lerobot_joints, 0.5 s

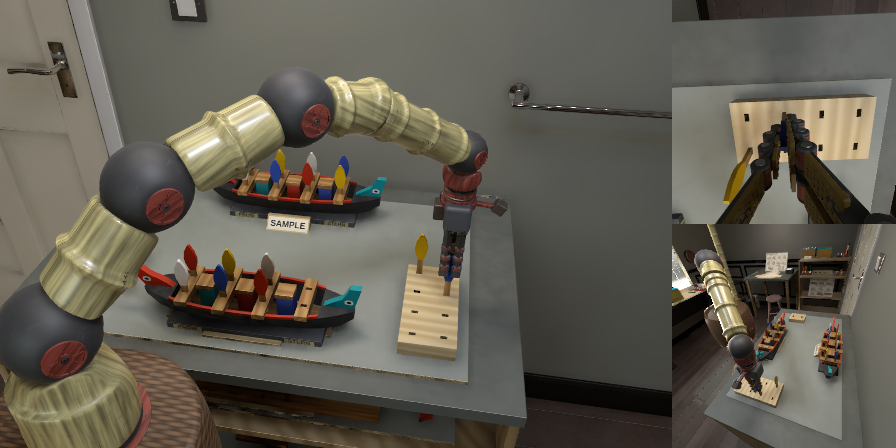R joints 44 46 22 55 0 57 -133, 572 -527 126, -1 0 -100, -100 2 1, 6. Torso joints 318. Base. Camera -439 -461 966, 79 14 -59, 16 -99 -1
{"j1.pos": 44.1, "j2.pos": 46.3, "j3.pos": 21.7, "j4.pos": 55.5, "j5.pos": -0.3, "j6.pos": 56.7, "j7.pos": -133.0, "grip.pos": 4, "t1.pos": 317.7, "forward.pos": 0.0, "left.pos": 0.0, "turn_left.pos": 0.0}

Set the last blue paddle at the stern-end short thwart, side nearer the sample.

{"j1.pos": 44.1, "j2.pos": 43.9, "j3.pos": 20.5, "j4.pos": 56.0, "j5.pos": -0.3, "j6.pos": 59.8, "j7.pos": -133.0, "grip.pos": 0, "t1.pos": 317.7, "forward.pos": 0.0, "left.pos": 0.0, "turn_left.pos": 0.0}
